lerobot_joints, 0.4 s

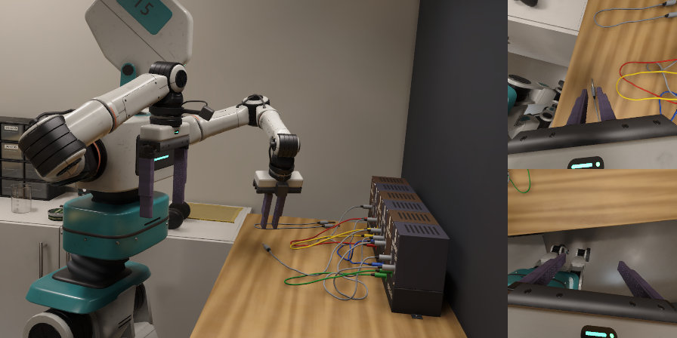R joints 113 57 -71 129 -54 110 -100, 279 -221 244, 0 0 -100, 0 -100 0, 128. L joints 117 55 -120 118 -78 97 4, 343 320 83, -21 28 -94, 80 60 0, 22. Torso joints 387. Base. Camera 849 -1320 552, -32 93 -18, 94 34 6
{"right_j1.pos": 113.2, "right_j2.pos": 57.4, "right_j3.pos": -71.3, "right_j4.pos": 128.9, "right_j5.pos": -54.4, "right_j6.pos": 109.9, "right_j7.pos": -99.9, "right_grip.pos": 100, "left_j1.pos": 117.3, "left_j2.pos": 55.4, "left_j3.pos": -119.8, "left_j4.pos": 118.4, "left_j5.pos": -77.9, "left_j6.pos": 97.2, "left_j7.pos": 4.5, "left_grip.pos": 17, "t1.pos": 386.9, "forward.pos": 0.0, "left.pos": 0.0, "turn_left.pos": 0.0}

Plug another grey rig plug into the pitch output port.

{"right_j1.pos": 113.2, "right_j2.pos": 57.4, "right_j3.pos": -71.3, "right_j4.pos": 128.9, "right_j5.pos": -54.4, "right_j6.pos": 109.9, "right_j7.pos": -99.8, "right_grip.pos": 100, "left_j1.pos": 111.2, "left_j2.pos": 54.7, "left_j3.pos": -122.8, "left_j4.pos": 118.7, "left_j5.pos": -84.3, "left_j6.pos": 90.9, "left_j7.pos": 5.8, "left_grip.pos": 17, "t1.pos": 386.8, "forward.pos": 0.0, "left.pos": 0.0, "turn_left.pos": 0.0}
